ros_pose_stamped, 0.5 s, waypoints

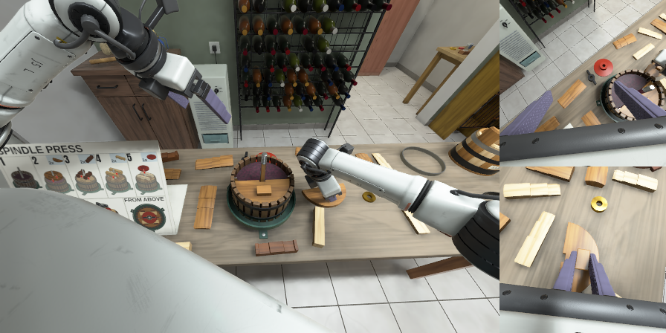R 551 -82 33, 29 -40 -87, -80 -59 0, 26. L 453 309 315, 54 -5 -84, -9 -100 0, 128. Base. Camera 140 33 565, 58 27 -76, 43 -91 0
right_pose: {position: {x: 0.5515, y: -0.0821, z: 0.0327}, orientation: {x: 0.863, y: -0.436, z: 0.229, w: 0.116}}
right_gripper: {position: 0.0257}
left_pose: {position: {x: 0.4527, y: 0.3093, z: 0.3150}, orientation: {x: 0.958, y: -0.043, z: 0.284, w: 0.013}}
left_gripper: {position: 0.1280}
base: {forward: 0.0000, left: 0.0000, turn_left: 0.000}

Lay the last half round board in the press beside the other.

right_pose: {position: {x: 0.5527, y: -0.0796, z: 0.0669}, orientation: {x: 0.870, y: -0.423, z: 0.223, w: 0.117}}
right_gripper: {position: 0.0004}
left_pose: {position: {x: 0.4526, y: 0.3093, z: 0.3150}, orientation: {x: 0.958, y: -0.043, z: 0.284, w: 0.013}}
